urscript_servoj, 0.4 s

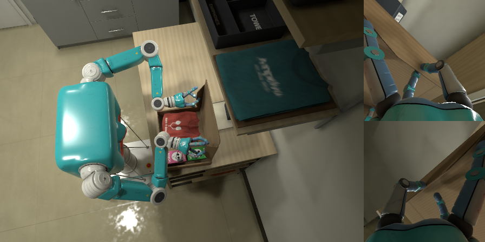R joints 42 19 -38 121 -45 -98 -39, 537 -208 228, 90 -44 0, 44 90 -1, 33, tips 0 -6 118, 98 0 106, 0 40 123, -98 0 106. L joints 93 38 -92 117 0 -98 19, 564 85 227, 100 3 -1, -3 100 -1, 0, tips 0 -2 116, 98 0 106, 0 -11 123, -98 0 106. Torso joints 367. Base. Camera 376 -457 1226, 7 39 -92, 98 -19 0
servoj([0.7311, 0.3372, -0.6587, 2.1144, -0.7844, -1.7166, -0.6752]) # right
rq_move(189) # right
set_thumb([0.000, -0.006, 0.118]) # right
set_index([0.098, 0.000, 0.106]) # right
set_middle([0.000, 0.040, 0.123]) # right
set_ring([-0.098, 0.000, 0.106]) # right
servoj([1.6190, 0.6669, -1.6053, 2.0428, -0.0045, -1.7150, 0.3372]) # left
rq_move(255) # left
set_thumb([0.000, -0.002, 0.116]) # left
set_index([0.098, 0.000, 0.106]) # left
set_middle([0.000, -0.011, 0.123]) # left
set_ring([-0.098, 0.000, 0.106]) # left
set_torso([0.367])
set_base([0.000, 0.000, 0.0000])

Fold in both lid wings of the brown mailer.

servoj([0.7202, 0.3396, -0.6704, 2.1466, -0.7415, -1.6739, -0.6785]) # right
rq_move(161) # right
set_thumb([0.000, -0.017, 0.125]) # right
set_middle([0.000, 0.040, 0.124]) # right
servoj([1.6190, 0.6634, -1.6053, 2.0411, -0.0058, -1.7155, 0.3370]) # left
set_thumb([0.000, -0.016, 0.104]) # left
set_middle([0.000, 0.008, 0.111]) # left
set_base([0.000, 0.000, 0.0002])
